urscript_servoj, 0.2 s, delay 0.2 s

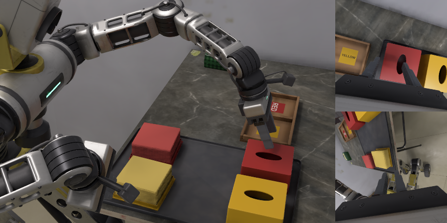R joints 146 82 -126 119 -45 78 39, 333 -234 170, 2 62 -79, -3 -78 -62, 20. L joints 109 21 -109 69 -86 68 -134, 625 117 99, 40 -2 -91, -5 -100 0, 62. Torso joints 230. Base. Camera 594 -834 756, -20 82 -54, 97 24 1
servoj([2.5430, 1.4265, -2.2073, 2.0811, -0.7849, 1.3664, 0.6865]) # right
rq_move(209) # right
servoj([1.8954, 0.3600, -1.9070, 1.2025, -1.5048, 1.1813, -2.3444]) # left
rq_move(112) # left
set_torso([0.230])
set_base([0.000, 0.000, 0.0000])

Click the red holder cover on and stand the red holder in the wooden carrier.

servoj([2.5422, 1.4250, -2.2077, 2.0802, -0.7844, 1.3657, 0.6857]) # right
servoj([1.8769, 0.3630, -1.9096, 1.2034, -1.5117, 1.1637, -2.3482]) # left
